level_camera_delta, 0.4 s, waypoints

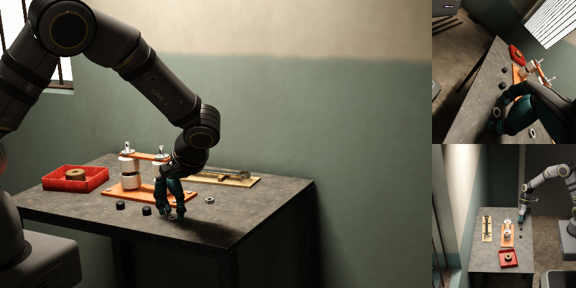R -116 500 1248, 0 100 0, -58 0 81, 42, tips 13 12 105, 20 66 106, 5 66 105. Base. Camera 1319, -2 28 96, 100 6 0

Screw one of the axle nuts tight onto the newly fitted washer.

R500508500500500500499t500503500i500497500m500498500
